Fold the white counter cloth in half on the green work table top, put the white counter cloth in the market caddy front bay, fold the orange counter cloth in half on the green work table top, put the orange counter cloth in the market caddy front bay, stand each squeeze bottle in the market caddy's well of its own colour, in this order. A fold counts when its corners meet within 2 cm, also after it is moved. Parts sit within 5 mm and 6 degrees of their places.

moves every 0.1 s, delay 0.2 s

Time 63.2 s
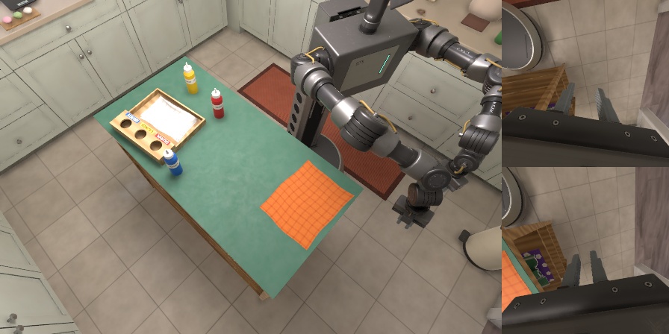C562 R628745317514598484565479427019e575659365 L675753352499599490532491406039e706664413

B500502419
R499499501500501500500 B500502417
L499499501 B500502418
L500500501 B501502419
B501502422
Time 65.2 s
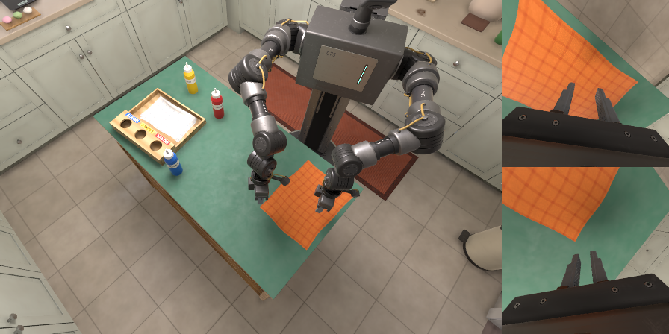C562 R510745343501598479503479402019e498659417 L568753340493599493464491407039e628664366

hold
hold
R508501507501506499504 L501500500500503499500 B500500500
R518503515502512497512 L503500499501506499500
R528506524504519495500 L508499498501510498500
R536508529505524494507 L513499496502512498500
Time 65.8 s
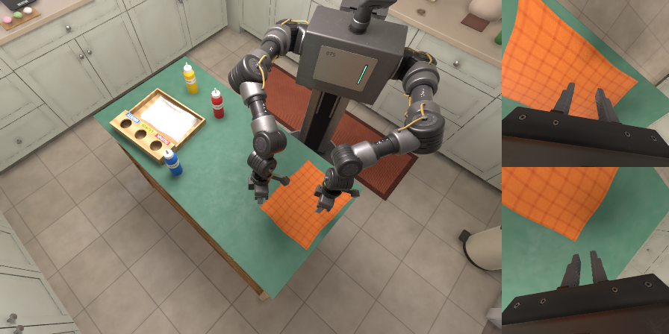C562 R512746345500598480497480402028e497659417 L568753339493600493462491408039e628664366

R543509533506528493500 L517500493502514497500
R544509535506529492500 L519499491502515497500
R542509534506528493500 L518499492502515497500
R537508531505526493500 L514499495502513497500
R529506523504520495500 L508499498501510498500
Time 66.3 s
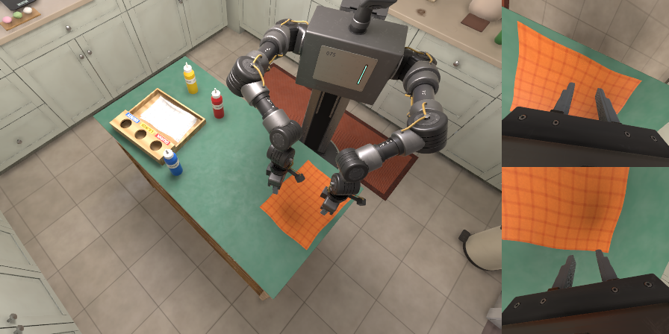C562 R532750361505599488452491413038e495663417 L576752336497600498441497420039e631662365

R520504517503514496500 L504500499501507498500
R511502508502507498500
R504501503 L500500500
L500500500500500500500
hold
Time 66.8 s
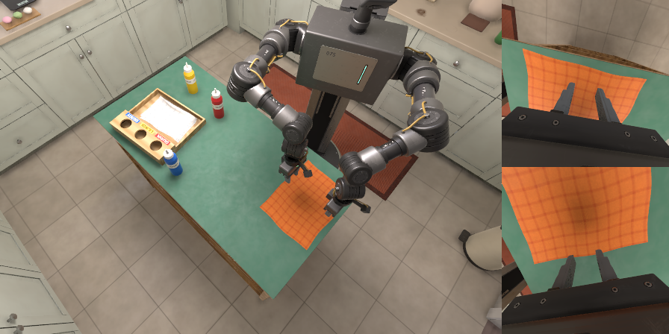C562 R543752370508599491430499428038e495666416 L579752335500600500430500428039e630661366

R500501500 L500501500
R499510500 L499510499
R499521500 L497521499500501500500
R498529500501501499500 L496531499
R499532500 L497533499
R499531500500500500500 L498531499
